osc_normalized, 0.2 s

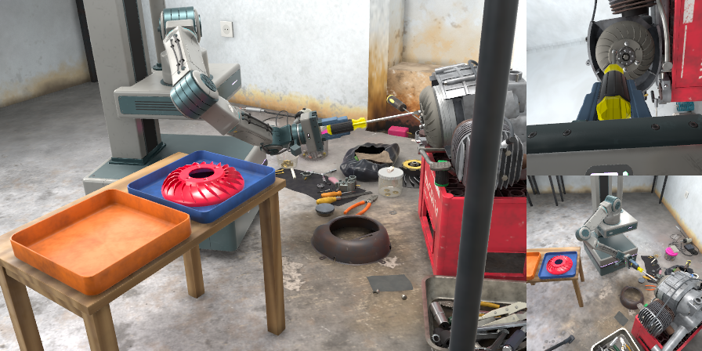R 558 -50 394, 97 12 19, 17 11 -98, 31. Base. Camera 746 -1589 952, -25 87 -42, 97 25 -6

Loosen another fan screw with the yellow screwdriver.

[0.001, -0.001, -0.009, -0.629, -0.074, -0.120, 0.62, 0.000, 0.000, 0.000]
